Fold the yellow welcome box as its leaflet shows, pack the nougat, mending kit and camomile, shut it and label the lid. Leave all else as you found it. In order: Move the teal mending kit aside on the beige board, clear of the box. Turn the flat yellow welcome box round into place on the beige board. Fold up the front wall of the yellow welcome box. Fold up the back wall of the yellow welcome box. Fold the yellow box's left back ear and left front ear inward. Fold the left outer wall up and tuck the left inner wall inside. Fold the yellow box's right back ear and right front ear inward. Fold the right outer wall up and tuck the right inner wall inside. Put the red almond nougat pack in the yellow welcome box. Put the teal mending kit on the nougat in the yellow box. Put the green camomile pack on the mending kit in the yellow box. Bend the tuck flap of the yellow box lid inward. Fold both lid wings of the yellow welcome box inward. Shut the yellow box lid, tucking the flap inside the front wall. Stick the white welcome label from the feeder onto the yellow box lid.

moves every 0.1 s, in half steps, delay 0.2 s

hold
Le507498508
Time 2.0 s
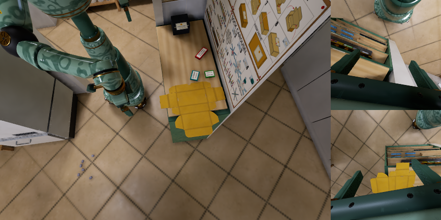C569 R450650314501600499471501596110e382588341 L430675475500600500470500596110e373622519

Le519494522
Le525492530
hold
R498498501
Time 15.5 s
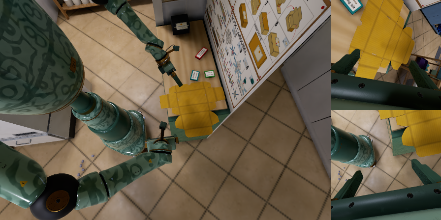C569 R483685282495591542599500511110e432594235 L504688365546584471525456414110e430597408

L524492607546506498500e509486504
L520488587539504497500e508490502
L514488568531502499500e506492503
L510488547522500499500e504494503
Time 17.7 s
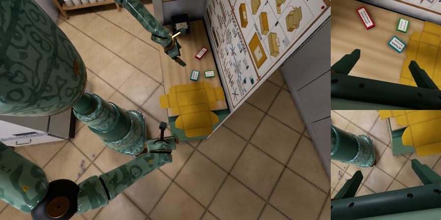C569 R483685282495591542599500511110e432596231 L511686399548587513518505402110e434593417

Re500514487 Le504508520
Re501516486 Le504508520
Re501516486 Le504508520
R500498500e501516486 L498498501e504510520
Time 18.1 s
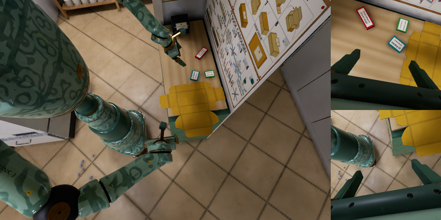C569 R483685282496591542599500511110e432600227 L511686399548587513518505402110e436595422

Re500518487 Le504510520
Re500520487 L500498500e505512518
Re500520487 Le505512518
Re501520486 Le505512518
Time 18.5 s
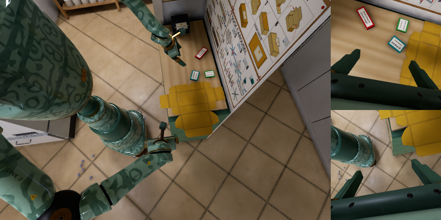C569 R483685282496591542599500511110e431602225 L511686399548587513518505402110e436596425

Re501522486 Le503514519
R500498500e500522487 Le503514519
Re501522488 Le502514517
Re501522488 Le503514514
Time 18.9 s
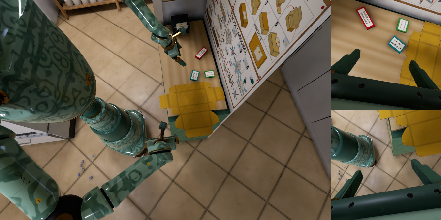C569 R483685282496591542599499511110e431607221 L511686399548587513518505402110e437599429

R500500500e501522488 Le503514514
Re501524488 Le503514514
Re501526488 L498498501e501516515
Re501526490 Le501516515
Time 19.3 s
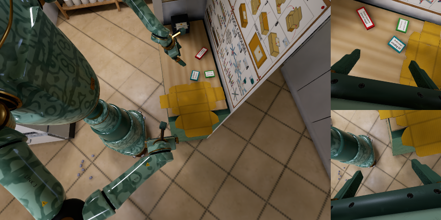C569 R484685282496591542599499511110e431611219 L511686399548587513518504402110e437602433

Re501526490 Le502516512
Re501526490 Le503516510
Re501526490 Le501518511
Re502526492 Le501518511
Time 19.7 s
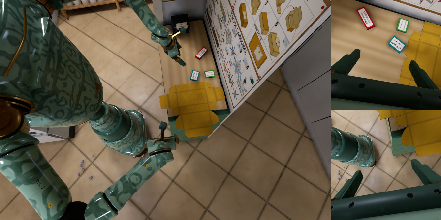C569 R484685282496591542599499511110e431616216 L511685399548587513518504402110e438605436

Re502526492 Le503516510
Re502528492 Le503518510
Re503528494 Le501520511
Re503528494 Le501518511
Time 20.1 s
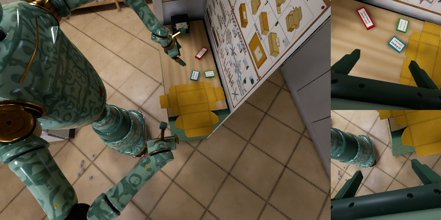C569 R483685282496591542599499511110e431622214 L511685399548587513518504402110e438609439

Re503528494 Le502518508
Re504530495 Le502520508
Re504528495 Le502518508
R500500500e504528495 Le502518508
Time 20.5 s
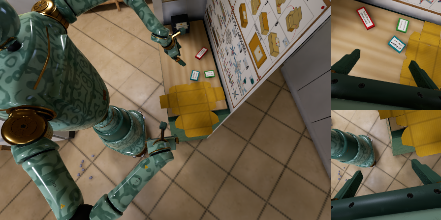C569 R483685282496591542599499511110e431629212 L511685399548587513518504402110e438614442

Re505528497 L498500501e502518508
Re505526497 Le502518508
Re505526497 Le503518505
Re505526497 Le503518505
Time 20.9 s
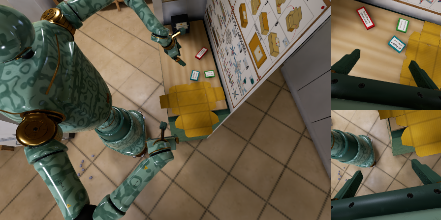C569 R483685282496591542599499511110e432634211 L511685399548587513518504402110e439616443

R500500500e507526496 L500500500e503518505
Re508530498 Le503520505
Re508530498 Le503520505
Re508528498 Le503520505
